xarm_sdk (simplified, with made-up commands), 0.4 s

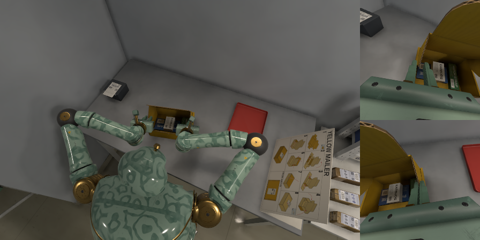R 552 -115 155, 81 0 -59, 1 -100 1, 2. L 549 118 155, 82 -1 -58, -1 -100 0, 18. Base. Camera 57 -181 1029, 50 12 -86, 17 -98 -4
right.set_servo_cartesian([552.1, -114.6, 154.5, 178.9, -54.0, 1.5])
right.set_gripper_position(14)
left.set_servo_cartesian([549.2, 117.7, 155.1, -180.0, -54.8, -0.7])
left.set_gripper_position(137)
base.move(0.0, 0.0, 0.0)

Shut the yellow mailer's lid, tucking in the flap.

right.set_servo_cartesian([551.8, -114.9, 154.1, 179.4, -54.0, 1.0])
right.set_gripper_position(0)
left.set_servo_cartesian([538.2, 118.9, 171.6, -180.5, -49.7, 0.8])
base.move(0.0, 0.2, 0.0)
